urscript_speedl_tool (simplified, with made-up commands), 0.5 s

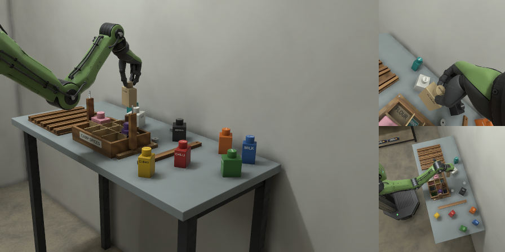R -222 344 1553, 0 100 -1, 56 1 83, 23, tips 15 26 124, 24 64 125, 7 64 125, -10 43 56. Base. Camera 557, 1 32 95, 100 -4 0

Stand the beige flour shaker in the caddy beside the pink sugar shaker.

speedl(in_tool([0.022, -0.024, -0.018, -0.01, -0.01, -0.07]), a=5)
rq_move(234)
set_thumb([0.000, 0.000, 0.000])
set_index([0.000, 0.000, 0.000])
set_middle([0.000, 0.000, 0.000])
set_ring([0.000, 0.000, 0.000])
set_base([0.000, 0.000, -0.003])
